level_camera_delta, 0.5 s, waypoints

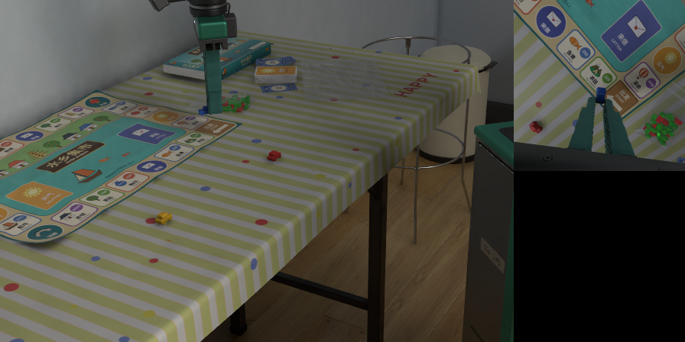R -98 549 1410, 0 100 0, -15 0 99, 14. Camera 611, -2 44 90, 100 4 0

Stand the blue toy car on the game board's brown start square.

R510541543500501500488
